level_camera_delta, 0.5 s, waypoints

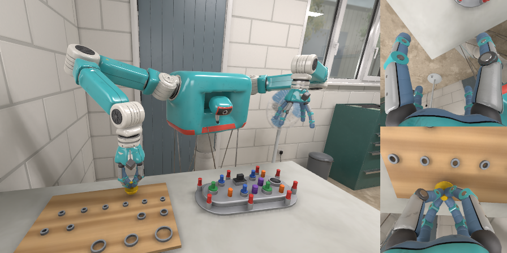R -167 324 489, 0 100 0, -90 0 44, 7, tips 0 -9 123, 10 0 123, 0 11 123, -9 0 123. L 417 161 705, 0 100 0, -86 0 -50, 126, tips 0 73 123, 73 0 123, 0 -73 123, -73 0 123. Base. Camera 1253, 1 27 96, 100 -4 0

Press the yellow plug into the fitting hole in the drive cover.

R561439506500501500493t500520486i471500478m500471478r531500476 L500500500500500500500 B500500500
